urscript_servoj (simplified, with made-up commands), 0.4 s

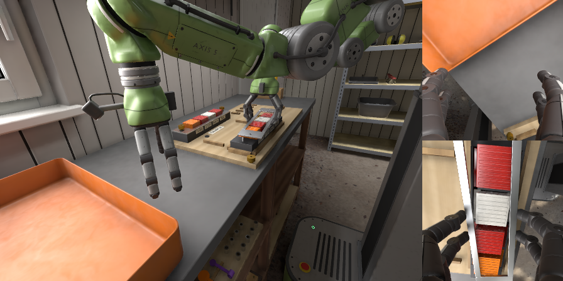R joints -51 -1 40 66 130 132 -5, 370 142 931, 4 0 -100, -99 -11 -4, 70, tips 19 -45 147, 18 42 146, -18 42 146, -18 -44 147. L joints 50 36 -4 78 124 143 -140, 413 597 967, 0 0 -100, 83 -56 0, 126, tips 18 74 147, 18 -74 147, -18 -74 147, -18 74 147. Torso joints 822. Base. Camera 144 801 1152, 52 -75 -40, -83 -55 -6
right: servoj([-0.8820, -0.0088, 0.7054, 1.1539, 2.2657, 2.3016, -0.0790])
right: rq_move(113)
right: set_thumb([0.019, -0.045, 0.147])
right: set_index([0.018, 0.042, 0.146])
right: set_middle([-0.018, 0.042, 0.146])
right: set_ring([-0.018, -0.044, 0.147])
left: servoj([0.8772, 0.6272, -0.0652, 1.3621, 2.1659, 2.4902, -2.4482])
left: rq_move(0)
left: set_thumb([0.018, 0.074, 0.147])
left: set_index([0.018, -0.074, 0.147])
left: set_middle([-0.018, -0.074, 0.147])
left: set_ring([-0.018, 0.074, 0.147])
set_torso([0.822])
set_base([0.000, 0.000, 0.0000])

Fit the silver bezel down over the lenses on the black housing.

right: servoj([-0.8779, 0.0024, 0.7088, 1.1456, 2.2591, 2.3229, -0.0604])
right: rq_move(144)
right: set_thumb([0.019, -0.035, 0.146])
right: set_index([0.018, 0.026, 0.145])
right: set_middle([-0.018, 0.026, 0.145])
right: set_ring([-0.018, -0.025, 0.144])
set_base([0.000, 0.000, -0.0002])
